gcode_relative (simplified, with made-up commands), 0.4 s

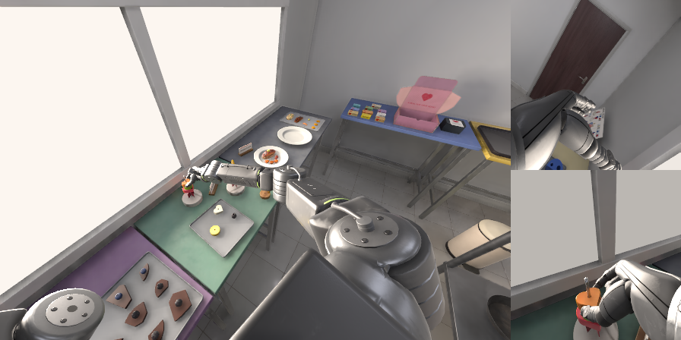R 709 -194 120, 32 63 -70, 89 -46 0, 16, tips 14 19 104, 13 59 105, 5 38 53, -9 36 47, -18 35 43. L 359 506 537, 68 70 -22, 72 -69 5, 81, tips 13 10 103, 18 -89 104, 3 -90 105, -11 -90 102, -24 -88 86. Base. Head -42 43. Camera 114 -56 691, 54 -49 -68, -68 -74 0

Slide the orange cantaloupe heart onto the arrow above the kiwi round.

T1 G91 G1 X0.8 Y0.6 Z1.9 A0.0 B0.0 C0.0 S19.1
T1 M100 (thumb) -0.5 -34.5 13.2
T1 M100 (index) -5.2 32.5 13.7
T2 G91 G1 X0.3 Y0.2 Z-0.2
